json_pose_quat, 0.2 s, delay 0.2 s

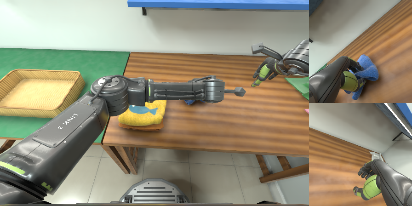R 505 -417 125, 13 0 -99, 84 -54 11, 35, tips 15 22 124, 21 72 126, 4 72 126, -12 72 122, -28 75 109. L 506 -200 24, 16 -1 -99, -99 5 -16, 6, tips 17 -38 124, 25 -59 125, 4 -58 125, -13 -53 122, -28 -54 109. Base. Head 0 52. Camera 97 -3 490, 62 0 -78, 0 -100 0
{"right": {"position": [0.505, -0.417, 0.125], "rotation": [0.030, 0.875, 0.480, 0.058], "gripper": 0.035, "thumb": [0.015, 0.022, 0.124], "index": [0.021, 0.072, 0.126], "middle": [0.004, 0.072, 0.126], "ring": [-0.012, 0.072, 0.122], "little": [-0.028, 0.075, 0.109]}, "left": {"position": [0.506, -0.200, 0.024], "rotation": [0.053, -0.686, 0.723, -0.057], "gripper": 0.006, "thumb": [0.017, -0.038, 0.124], "index": [0.025, -0.059, 0.125], "middle": [0.004, -0.058, 0.125], "ring": [-0.013, -0.053, 0.122], "little": [-0.028, -0.054, 0.109]}, "base": [0.000, 0.000, 0.000], "head": [-0.001, 0.899]}

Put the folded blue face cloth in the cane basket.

{"right": {"thumb": [0.015, 0.021, 0.125]}, "left": {"position": [0.506, -0.199, 0.025], "rotation": [0.054, -0.687, 0.723, -0.057], "gripper": 0.000, "thumb": [0.021, -0.077, 0.102], "index": [0.020, -0.036, 0.115], "middle": [0.005, -0.045, 0.119], "ring": [-0.013, -0.052, 0.122], "little": [-0.028, -0.053, 0.109]}, "head": [0.001, 0.899]}
